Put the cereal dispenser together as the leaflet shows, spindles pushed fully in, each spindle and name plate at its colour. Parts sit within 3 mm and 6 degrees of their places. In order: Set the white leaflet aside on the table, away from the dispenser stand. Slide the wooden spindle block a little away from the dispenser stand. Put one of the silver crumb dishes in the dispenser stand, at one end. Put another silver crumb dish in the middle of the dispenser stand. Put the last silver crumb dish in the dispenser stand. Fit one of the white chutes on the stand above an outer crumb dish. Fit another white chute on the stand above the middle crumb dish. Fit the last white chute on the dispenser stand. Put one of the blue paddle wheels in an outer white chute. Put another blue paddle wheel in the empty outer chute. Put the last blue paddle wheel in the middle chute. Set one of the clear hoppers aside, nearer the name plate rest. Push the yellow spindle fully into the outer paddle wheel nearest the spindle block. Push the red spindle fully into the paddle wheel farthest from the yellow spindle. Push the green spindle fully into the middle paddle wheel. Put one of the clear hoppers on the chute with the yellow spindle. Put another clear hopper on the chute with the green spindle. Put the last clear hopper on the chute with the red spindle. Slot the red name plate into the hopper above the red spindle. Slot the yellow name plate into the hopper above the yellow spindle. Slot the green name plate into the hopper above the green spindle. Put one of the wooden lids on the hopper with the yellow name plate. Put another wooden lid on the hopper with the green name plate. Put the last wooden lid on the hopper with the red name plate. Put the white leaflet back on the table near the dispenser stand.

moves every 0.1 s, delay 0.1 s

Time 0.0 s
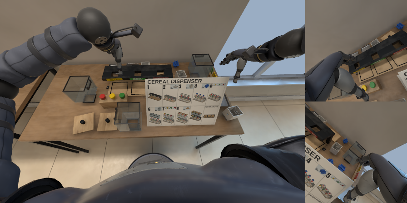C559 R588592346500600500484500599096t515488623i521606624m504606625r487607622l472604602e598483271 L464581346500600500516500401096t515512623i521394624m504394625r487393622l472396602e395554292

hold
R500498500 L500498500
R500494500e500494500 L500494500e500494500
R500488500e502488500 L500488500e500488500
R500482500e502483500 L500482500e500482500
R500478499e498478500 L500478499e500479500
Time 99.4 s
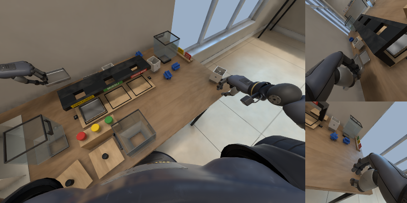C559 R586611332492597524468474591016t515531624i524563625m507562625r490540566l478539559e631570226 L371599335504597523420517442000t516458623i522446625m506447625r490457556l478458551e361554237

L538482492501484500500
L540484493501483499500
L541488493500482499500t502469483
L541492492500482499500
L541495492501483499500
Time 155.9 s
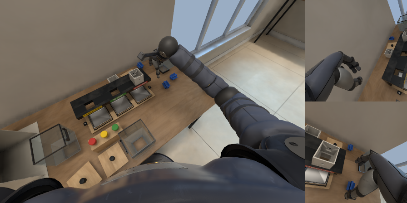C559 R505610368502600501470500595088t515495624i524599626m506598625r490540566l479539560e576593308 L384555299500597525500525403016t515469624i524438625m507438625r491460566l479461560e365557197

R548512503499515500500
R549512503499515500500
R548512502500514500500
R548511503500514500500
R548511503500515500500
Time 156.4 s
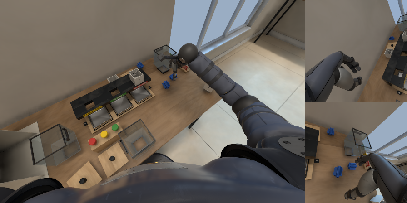C559 R534617370501600500500500600088t515495624i524599626m506598625r490540566l479539560e595595296 L384555299500597525500525403016t515469624i524438625m507438625r491460566l479461560e366557197

R548511503500515500500
R548512503500514499500
R548512503500514499500e521494485
R548512503500515500500
R548511503500515500500
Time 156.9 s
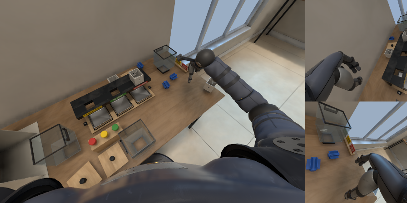C559 R558623371501600499526500597088t515495624i524599626m506598625r490540566l479539560e605593289 L384555299500597525500525403016t515469624i524438625m507438625r491460566l479461560e365557197

R548511503500515500500
R547511503501515500500
R546511502501514500500
R543510502500513500500
R537508502500511500500
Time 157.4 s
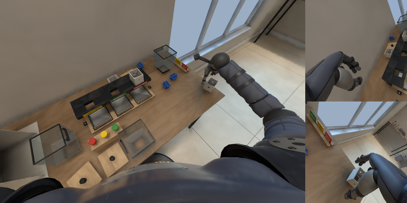C559 R587630373500600500554500584088t515495624i524599626m506598625r490540566l479539560e613591281 L384555299500597525500526403016t515469624i524438625m507438625r491460566l479461560e365557197

R530507502500509499500e506495497
R521505501500507499500
R513503501500504500500
R507502500500502500500
hold
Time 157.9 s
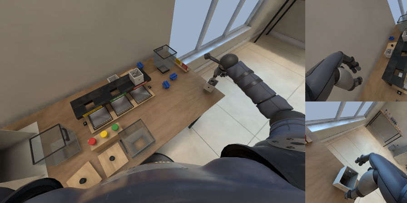C559 R600632374500600500564500576088t515495624i524599626m506598625r490540566l479539560e615589280 L384555299500597525500525403016t515469624i524438625m507438625r491460566l479461560e365557197

hold
hold
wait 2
R499500501
hold
hold
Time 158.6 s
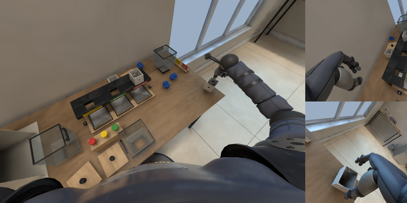C559 R599633374500600500565500576088t515495624i524599626m506598625r490540566l479539560e615589280 L384555299500597525500525403016t515469624i524438625m507438625r491460566l479461560e365557198

hold
R500505499
R500511499
R500515499
R500517500
R500517500
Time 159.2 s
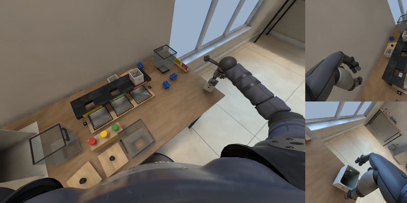C559 R600638374500600500565500576088t515495624i524599626m506598625r490540566l479539560e613591279 L384555299500597525500525403016t515469624i524438625m507438625r491460566l479461560e365557197

R500516500
R500512500
R500508500
hold
hold
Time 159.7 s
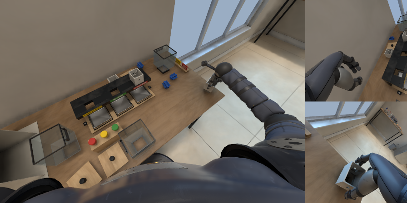C559 R600644374500600500565500576088t515495624i524599626m506598625r490540566l479539560e612593279 L384555299500597525500525403016t515469624i524438625m507438625r491460566l479461560e365557197

hold
Rt500505500i500496500m500495500
hold
Rt500505500i500496500m500495500
Rt500505500i500496500m500495500
Rt500505500i500496500m500495500
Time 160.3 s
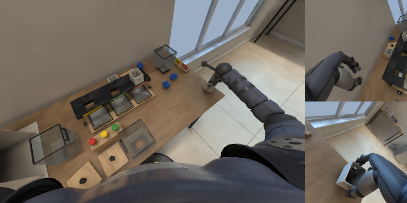C559 R600644374500600500565500576078t515501624i523594626m506593625r490540566l479539560e612593279 L384555299500597525500525403016t515469624i524438625m507438625r491460566l479461560e365557197

Rt500505500i500496500m500495500
Rt500505500i500496500m500495500
Rt500504500i500496500m500495500
Rt500504500i500496500m500495500
Rt500499500i500496500m501500500
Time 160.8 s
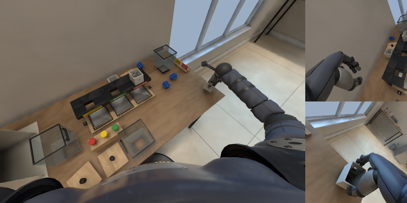C559 R600644374500600500565500576066t515506624i523588626m506587625r490540566l479539560e612593279 L384555299500597525500525403016t515469624i524438625m507438625r491460566l479461560e365557197

Ri500496500m500501500
Rt500507500i500498500m500497500
Rt501525498i500491500m500488499r500501498l500500498
Rt503540492i499484498m500481496r500500497l501500497
R499498499t503543490i499480498m500479495
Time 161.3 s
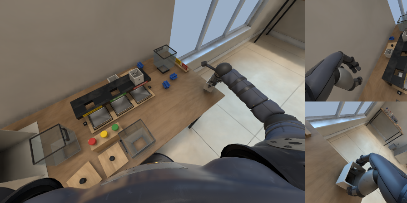C559 R600644374500600500565500576063t515508624i524586626m506586625r490540565l479539559e612593279 L384555299500597525500525403016t515469624i524438625m507438625r491460566l479461560e365557197

R498494498500499501500t503543489i498478497m499477494r500500497l501501497
R494490495500498501500r500500497
R487486490500497500500l500500498
R479484485500494500500r500500497l500500498
R470485480500492500500
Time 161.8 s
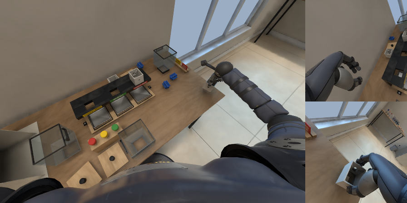C559 R595640370500600500562500579062t515509625i523586625m506586625r490540561l479539555e614592277 L384555299500597525500525403016t515469624i524438625m507438625r491460566l479461560e365557197

R463487476500490500500r500501497l500501498
R460487474500489500500e505496494
R459487474500489500500e503497497
R458487476500489500500r500501498l500501498
R456486477499488500500
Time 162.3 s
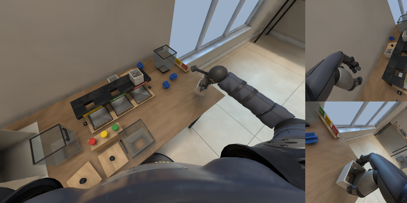C559 R572632356500600501543499590061t515509624i523586625m506586625r490541557l478541552e616591274 L384555299500597525500525403016t515469624i524438625m507438625r491460566l479461560e365557197

R455485479499488500500
R455486480500489501500r500502499l500501499
R455486482500489501500
R455486483499488500500
R454486484499488500500e478509520
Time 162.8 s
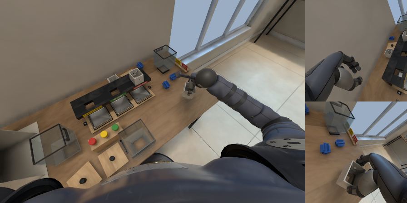C559 R550624346500600500524500597061t515509624i523586625m506586625r490543556l478542551e611596278 L384555299500597525500525403016t515469624i524438625m507438625r491460566l479461560e365557197

R453486486500488500500
R453486488500488500500
R452486490500488500500
R452485491500488501500
R452485493499488501500
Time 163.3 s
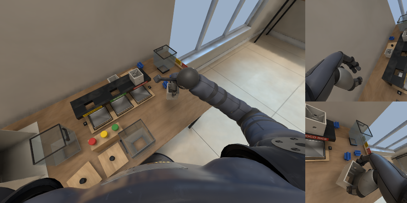C559 R523617339500600500502500600061t515509624i523586625m506586625r490543556l478542551e595602290 L384555299500597525500525403016t515469624i524438625m507438625r491460566l479461560e365557197

R452486495499488500500
R451486496500488500500e461497523
R451486497500488501500e462494522
R452486499500489501500
R452486501500489500500
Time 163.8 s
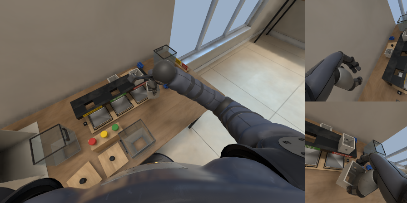C559 R494608336500600500477500597061t515509624i523586625m506586625r490543556l478542551e569600304 L384555299500597525500525403016t515469624i524438625m507438625r491460566l479461560e365557197

R451486502500488500500e462487516
R451486503500488501500e469476521
R451489505501489501500e476466525
R451495508500489501500e477464522
R452499509500489501500e474473513
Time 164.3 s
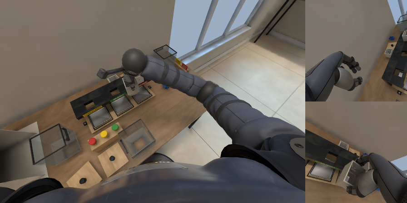C559 R469602338501600500458500591061t515509624i523586625m506586625r490543556l478542551e554590314 L384555299500597525500525403016t515469624i524438625m507438625r491460566l479461560e366557197

R454501510500489501500
R460504509500490501500
R468507508500493501500
R477509506500495501500
R486510504501497501500
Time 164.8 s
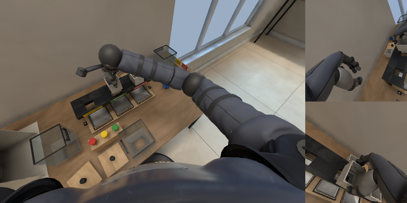C559 R447605343501600499443501582061t515509624i523586625m506586625r490543556l478542551e539582317 L384555299500597525500525403016t515469624i524438625m507438625r491460566l479461560e366557197

R494508503501498501500
hold
hold
hold
hold
hold
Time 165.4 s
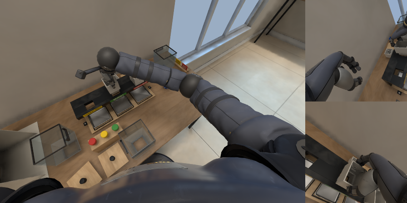C559 R444608344500600500441500580061t515509624i523586625m506586625r490543556l478542551e536583316 L384555299500597525500525403016t515469624i524438625m507438625r491460566l479461560e366557197

hold
R501500499
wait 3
R500501500
R500503500500500499500
R500505500
R500505500
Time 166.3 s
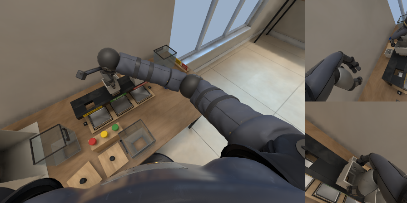C559 R444608344500600500441500580061t515509624i523586625m506586625r490543556l478542551e536583315 L384555299500597525500525403016t515469624i524438625m507438625r491460566l479461560e366557197

R500505500
R501506500
R501508500t502542489
R500510500
R500511500
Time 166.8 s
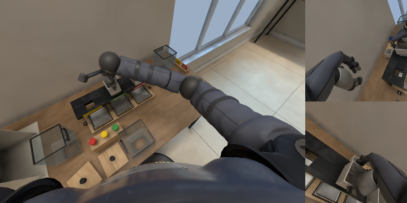C559 R445612344501600500441500580061t515509624i523586625m506586625r490543556l478542551e537585315 L384555299500597525500525403016t515469624i524438625m507438625r491460566l479461560e366557197

R500511500
R500509500
R500506500
R501503500
hold
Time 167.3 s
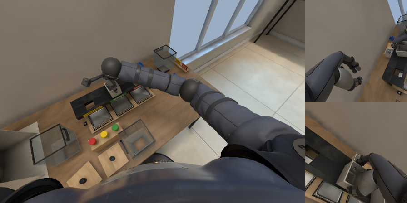C559 R444617344501600500441500580061t515509624i523586625m506586625r490543556l478542551e537587313 L384555299500597525500525403016t515469624i524438625m507438625r491460566l479461560e366557197

hold
R500502500t501533494i499483499m500483497
Rt500511499i500494500m500494499
Rt500499500i500501500m500501500
Rt500498500i500502500m500502500
Rt500497500i500503500m500503500
Rt500497500i500504500m500504500
Rt501489499i500511500m500511500r500498504l501498504
